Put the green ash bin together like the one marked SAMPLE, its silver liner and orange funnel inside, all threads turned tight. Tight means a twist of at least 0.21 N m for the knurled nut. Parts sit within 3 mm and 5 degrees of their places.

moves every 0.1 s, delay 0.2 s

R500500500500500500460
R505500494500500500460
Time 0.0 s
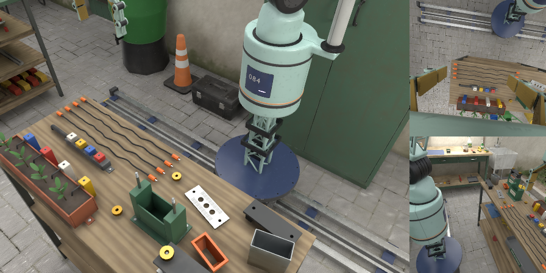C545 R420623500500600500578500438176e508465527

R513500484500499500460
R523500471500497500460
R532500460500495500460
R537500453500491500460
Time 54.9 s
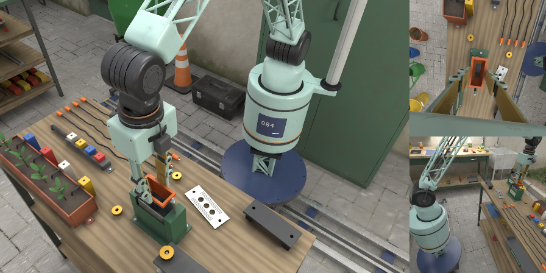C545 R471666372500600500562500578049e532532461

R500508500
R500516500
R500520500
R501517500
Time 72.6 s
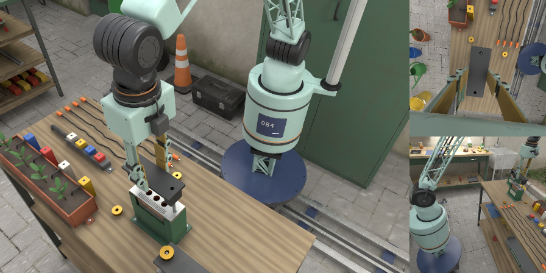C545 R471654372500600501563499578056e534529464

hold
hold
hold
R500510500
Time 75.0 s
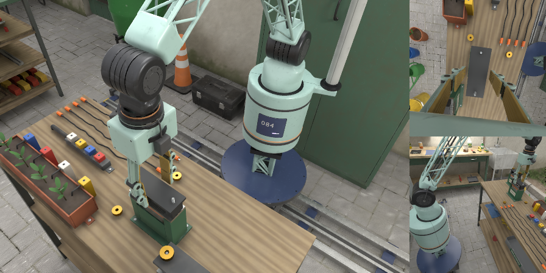C545 R471667372500600500563500578078e532532460

R502477509
R505484524
R509491539
R511500552
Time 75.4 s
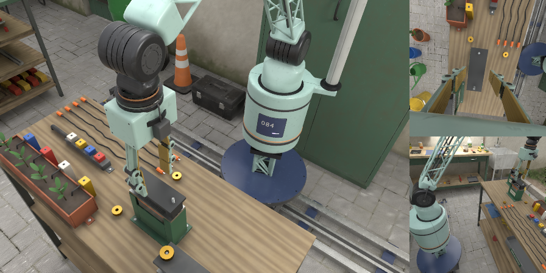C545 R471656374500600500563500578069e534529465

R512511556
R511525553
R510537546
R507548535
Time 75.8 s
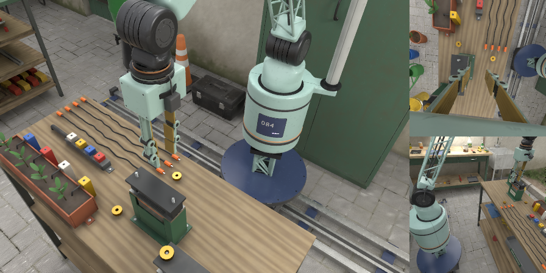C545 R476656395499600499562501578050e541519480

R506554525
R503554515
R502548509
R502540505
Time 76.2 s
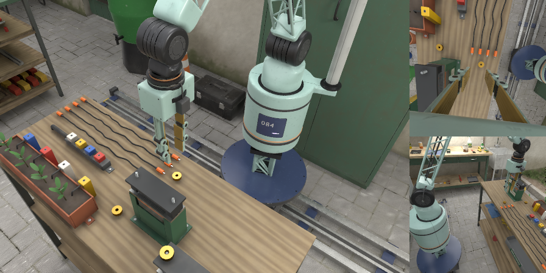C545 R480676411500600499563501578050e539518483

R501531502
R500520501
R500511499
R500505500
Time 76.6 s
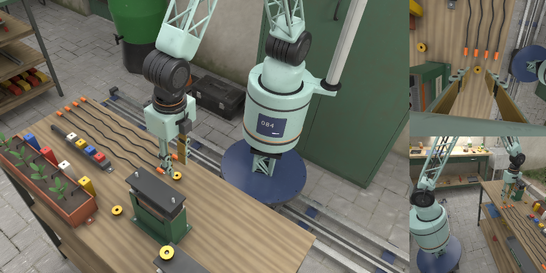C545 R480696414500600500563500578050e531525475

hold
R500500500
hold
R500502500
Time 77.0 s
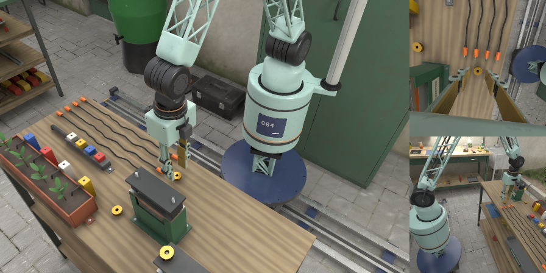C545 R480698414500600500563500578050e531525474

R500510500
R500519500
R500519500
R500513500
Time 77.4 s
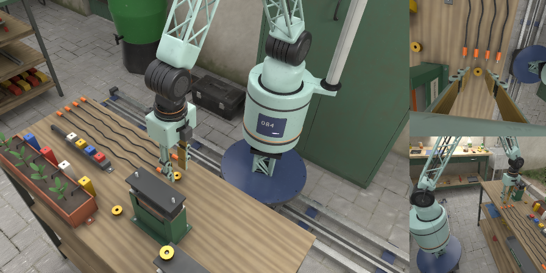C545 R480701414500600500563500578050e530526473

R500506500
hold
hold
hold
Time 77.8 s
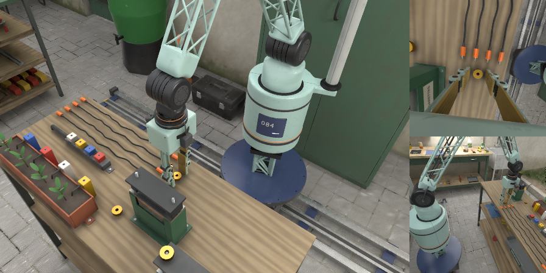C545 R480706414500600500563500578050e527529470

hold
R500500500500500500466
hold
hold
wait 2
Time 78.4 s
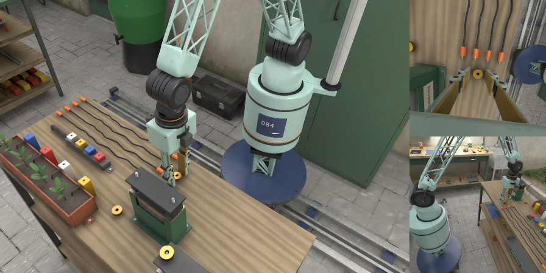C545 R480706414500600500563500578034e527529470

hold
hold
hold
R500487500
R500472500500498500500
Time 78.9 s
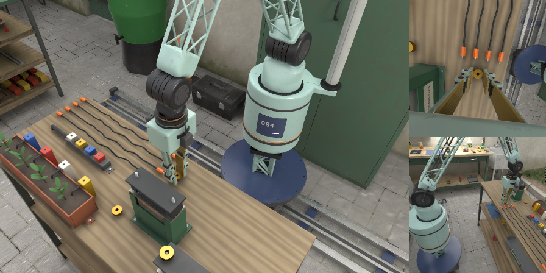C545 R480706414500600500563500578029e527529470

R500455499500491500500
R498447497500483500500
R497442496501474499500
R495444493501468499500
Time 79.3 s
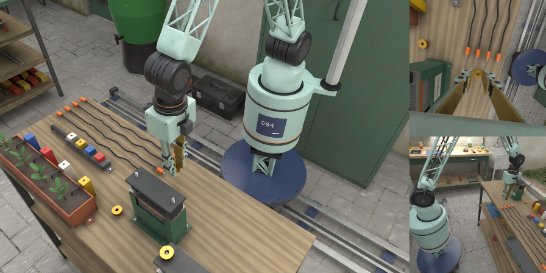C545 R480691413499600500555501584029e532524476

R492446488501465499500
R489447484500464500500
R485452478500464500500
R480459471500464500500
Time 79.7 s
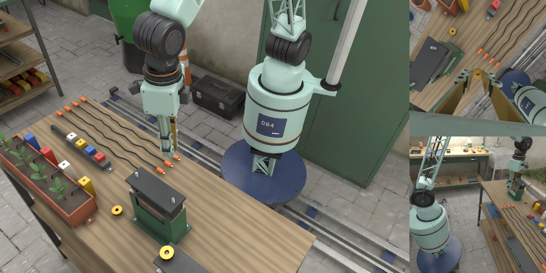C545 R477666409500600500509500600029e540517485

R475470463501465500500
R472481460500467500500
R473494461499474500500
R476504466499482500500
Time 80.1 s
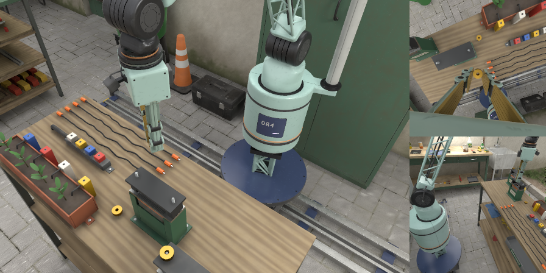C545 R468649396500600501456499590029e538519482

R483513475498490501500
R489518485
R495516494
R498512498499500501500
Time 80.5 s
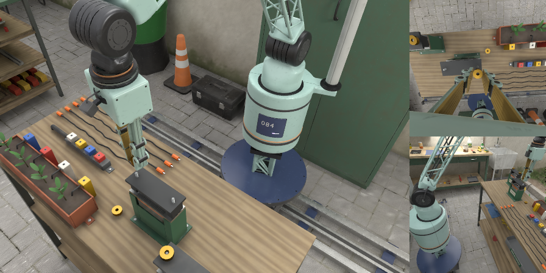C545 R459652383501600501436500577029e529528470

R500506501
hold
R500500500
hold
